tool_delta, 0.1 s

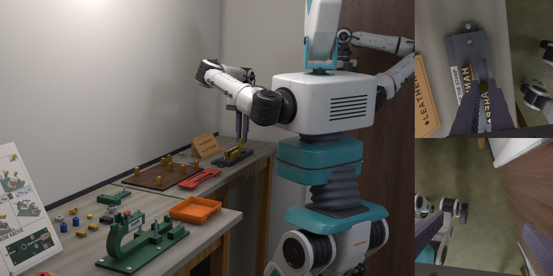R 529 392 2221, 0 100 0, 82 0 57, 128. L 151 554 2213, 0 100 0, 89 0 -46, 14. Base. Camera 632, 1 24 97, 100 -2 0

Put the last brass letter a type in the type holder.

R500500500 L500500513500500500486 B500500500
